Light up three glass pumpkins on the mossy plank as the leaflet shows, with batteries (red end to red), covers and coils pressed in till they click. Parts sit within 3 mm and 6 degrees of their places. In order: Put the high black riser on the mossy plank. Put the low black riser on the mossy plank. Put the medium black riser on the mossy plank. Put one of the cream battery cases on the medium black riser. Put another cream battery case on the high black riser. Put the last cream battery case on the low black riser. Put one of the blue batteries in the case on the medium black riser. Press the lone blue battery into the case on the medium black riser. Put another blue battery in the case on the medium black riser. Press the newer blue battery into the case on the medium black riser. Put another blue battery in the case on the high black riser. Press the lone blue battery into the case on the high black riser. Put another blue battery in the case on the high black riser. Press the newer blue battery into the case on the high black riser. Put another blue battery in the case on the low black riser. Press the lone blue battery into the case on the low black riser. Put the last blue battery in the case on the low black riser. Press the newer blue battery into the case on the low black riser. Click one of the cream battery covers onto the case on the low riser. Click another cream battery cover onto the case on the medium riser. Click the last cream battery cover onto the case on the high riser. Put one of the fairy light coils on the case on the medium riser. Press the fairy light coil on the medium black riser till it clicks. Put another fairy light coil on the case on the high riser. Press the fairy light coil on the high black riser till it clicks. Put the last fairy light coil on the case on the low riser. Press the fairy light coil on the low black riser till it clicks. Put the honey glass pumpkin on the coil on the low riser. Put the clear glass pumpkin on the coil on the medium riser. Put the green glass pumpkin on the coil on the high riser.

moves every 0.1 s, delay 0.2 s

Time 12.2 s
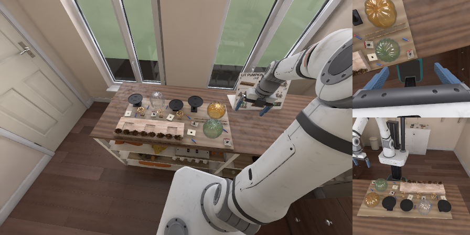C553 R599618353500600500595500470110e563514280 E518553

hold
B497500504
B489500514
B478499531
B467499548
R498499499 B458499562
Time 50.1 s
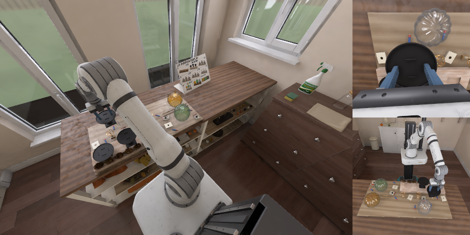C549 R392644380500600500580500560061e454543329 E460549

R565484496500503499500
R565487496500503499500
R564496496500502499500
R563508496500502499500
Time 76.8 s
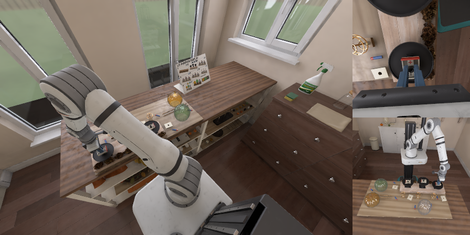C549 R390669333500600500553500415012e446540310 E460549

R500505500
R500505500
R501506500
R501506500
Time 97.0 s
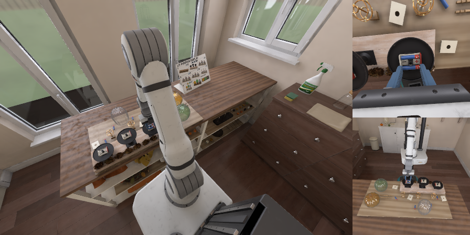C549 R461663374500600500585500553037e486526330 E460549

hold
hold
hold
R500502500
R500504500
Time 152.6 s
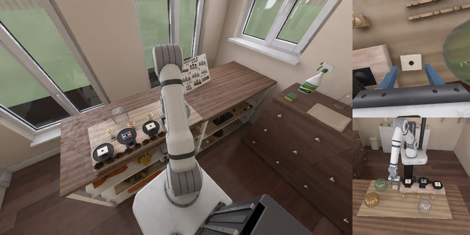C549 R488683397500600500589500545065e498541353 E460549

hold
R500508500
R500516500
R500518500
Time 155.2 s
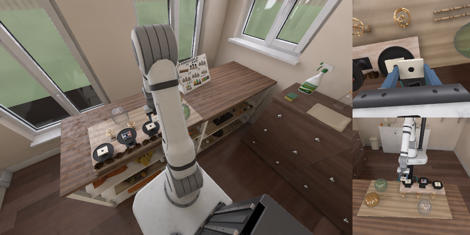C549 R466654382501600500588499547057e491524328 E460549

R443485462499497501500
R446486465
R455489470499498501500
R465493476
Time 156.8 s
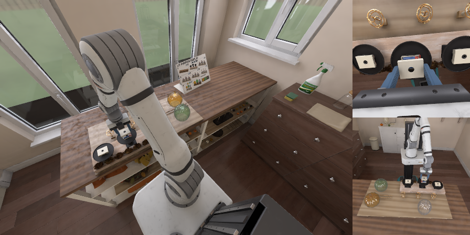C549 R425653355500600500585500553057e473524315 E460549

R500511499
R500508499
R500506500
R500506500
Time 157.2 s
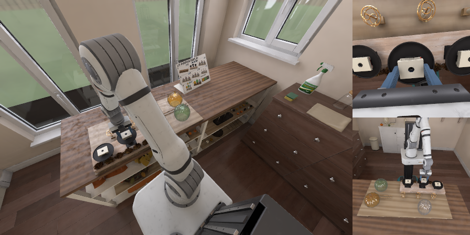C549 R425659354500600500585500553057e470527317 E460549

R500508500
R500507500
R500505500
hold
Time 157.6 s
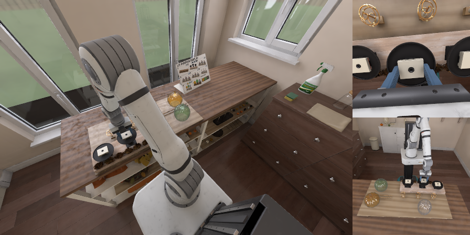C549 R425660354500600500585500553057e469527318 E460549

R500505500
hold
R500505500499501500510
R500503500499501500508
R500501500
R500497500
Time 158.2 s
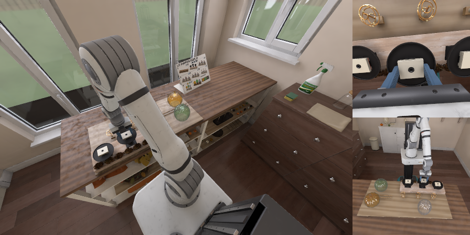C549 R425661355500600500585500552060e468528319 E460549

hold
hold
hold
R500500500
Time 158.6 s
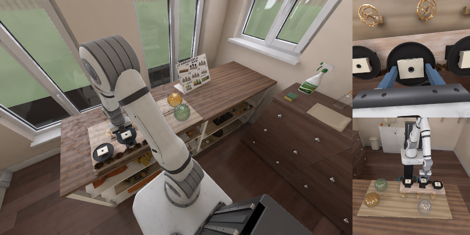C549 R425660354500600500585500552067e469528319 E460549

hold
hold
R501490501
R502481503
R506481512
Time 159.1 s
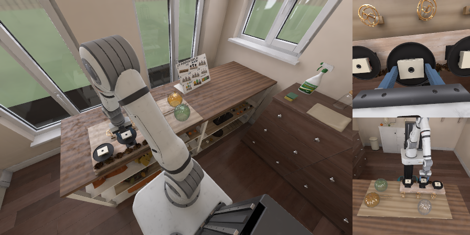C549 R425660354500600500585500552065e469528318 E460549

R511488522
R516496536
R522501547
R527506556
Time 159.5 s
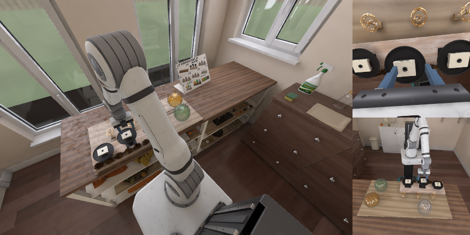C549 R428653361500600500585500552065e473525318 E460549

R529509561501499500500
R529511563
R529511561
R526510554
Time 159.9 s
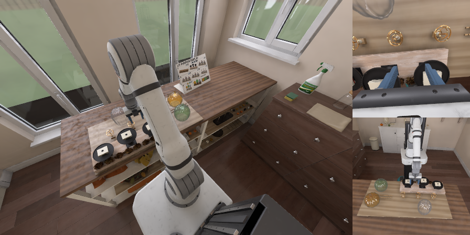C549 R439656385500600499585501553065e477530330 E460549

R521510545
R515513532
R510517522
R505518512
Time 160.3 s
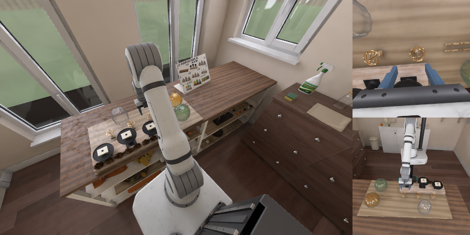C549 R449661406499600499585501553065e480538344 E460549

R501516504
R500510500
hold
hold
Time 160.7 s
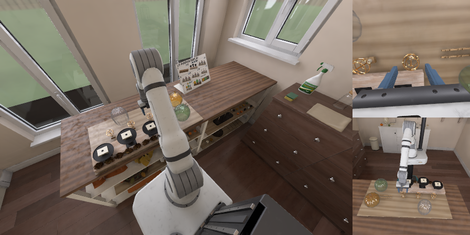C549 R451668410500600500585500553065e480544350 E460549

hold
hold
R500507500499500499500
R500515500
R499522500499501500500
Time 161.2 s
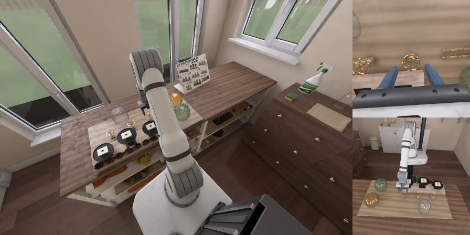C549 R451668410500600500585500553065e480544350 E460549

R499523499
R500518499500500500500
R500512500
R500506500
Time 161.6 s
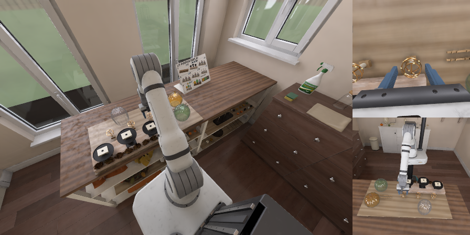C549 R451677410500600499585500552065e478549354 E460549

hold
hold
R500499500500500500474
hold
hold
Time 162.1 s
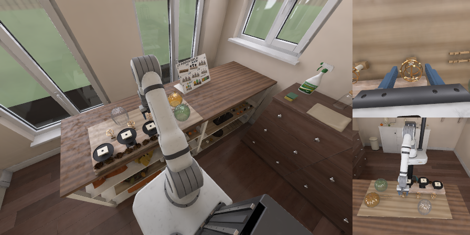C549 R451680410501600499585500552065e477551355 E460549

hold
hold
hold
hold
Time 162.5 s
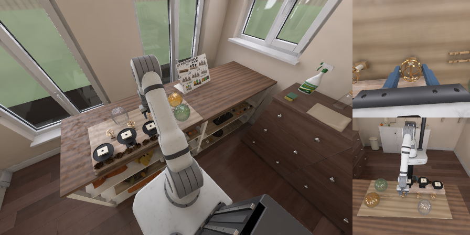C549 R451679410501600499585500552051e478551355 E460549

hold
R501489499
R501477498
R502468491
R504465483
R507460471
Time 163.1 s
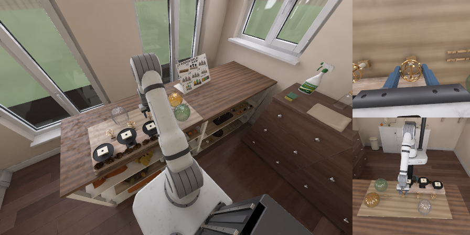C549 R451675410500600499585500552051e479548353 E460549

R510456461
R512455455500500500500
R512459453
R511467457500500500500
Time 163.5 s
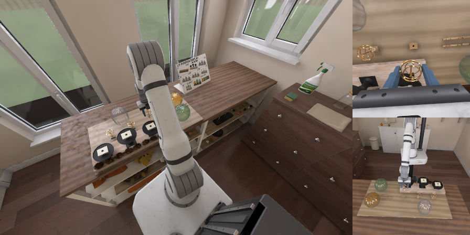C549 R453659399500600499585500552051e483534340 E460549

R510477463
R507491472
R505504481
R502512490
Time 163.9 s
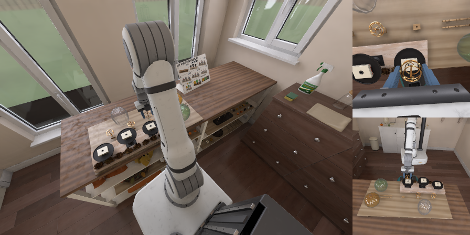C549 R458644381500600500585500552051e490521322 E460549

R501514496
R500509500
hold
hold
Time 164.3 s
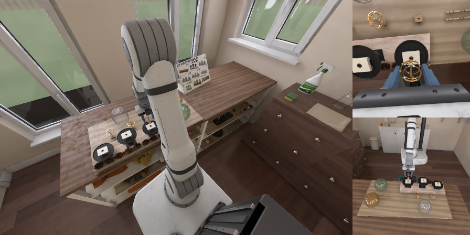C549 R459648376500600500585500552051e491521321 E460549

hold
R500503500
R500506499
R500507499
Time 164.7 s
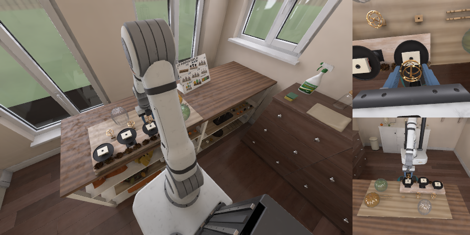C549 R459649376500600500585500552051e490521321 E460549

R500507500
R500507500
R500507500
R500507500
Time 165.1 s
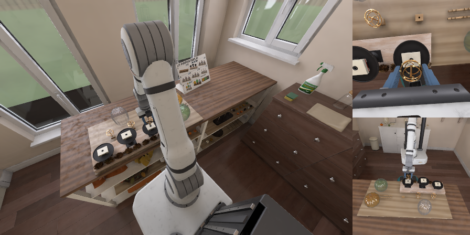C549 R459652376500600500585500552051e489522323 E460549

R500506500
R500504500
hold
hold
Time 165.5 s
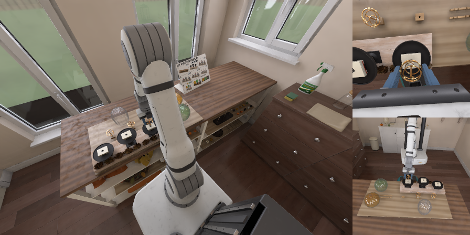C549 R459655376500600500585500552051e488523325 E460549

R500500500500500500510
hold
hold
hold
R500497500
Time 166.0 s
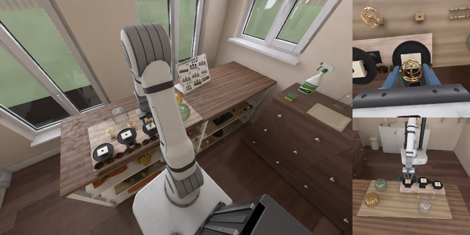C549 R459655376500600500585500552059e488523325 E460549

R500484500
R500471500
R501473499
R501483499
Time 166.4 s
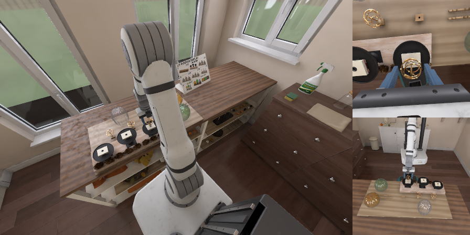C549 R459651376500600500585500552061e489522323 E460549

R500493501500500500500
hold
hold
R500500500500500500460
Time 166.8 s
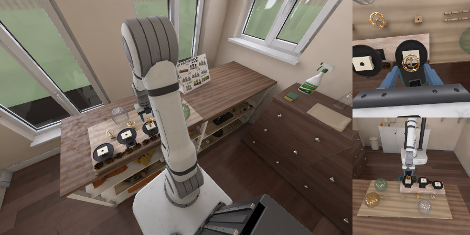C549 R460644376500600500585500552061e492519318 E460549

R500500500500500500460
R500500500500500500460
R500500500500500500460
R500500500500500500460
R500500500500500500460
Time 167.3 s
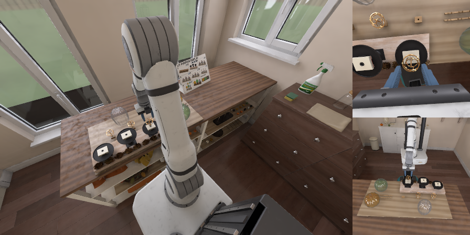C549 R460644376500600500585500552044e492519319 E460549

hold
hold
hold
hold
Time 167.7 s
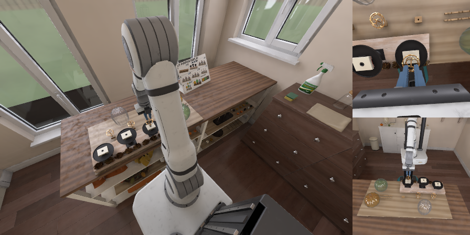C549 R459644376500600500585500552008e492519319 E460549

R500502499
R500507499
R500510500
R500511501
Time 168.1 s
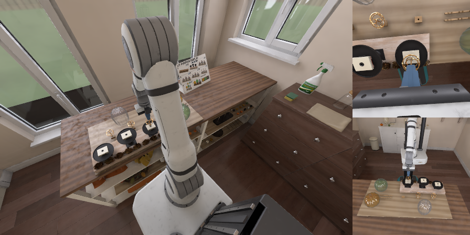C549 R459645376500600500585500552000e492520319 E460549

R500512500
hold
hold
R500501500
R498491500499500500510
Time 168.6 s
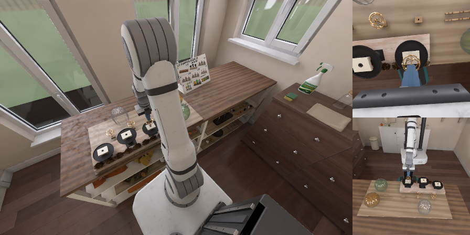C549 R459646377500600501585500552000e491520320 E460549

R490486503500500500509
R481487506500500500524
R468501511
R457514516499500500535
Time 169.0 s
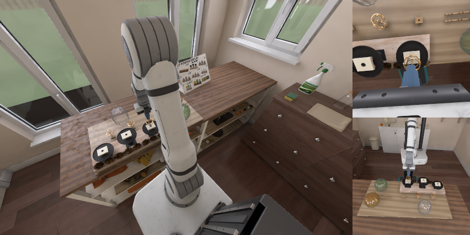C549 R458643376500600500585500552000e491519318 E460549

R448525519
R444531520500500500531
R446532519
R453529516500500500520
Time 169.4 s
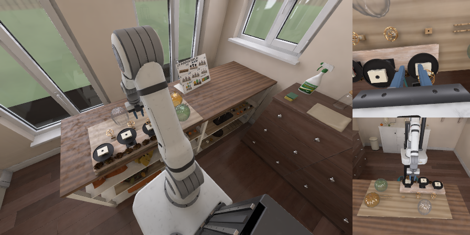C549 R441647382500600499585500552035e481526326 E460549

R465527512
R477526509
R488523505
R496518502
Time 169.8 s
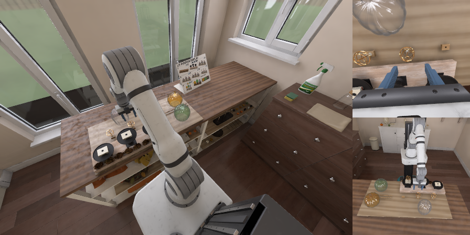C549 R422660389502600499585499553064e466540337 E460549

R500510500
hold
hold
hold
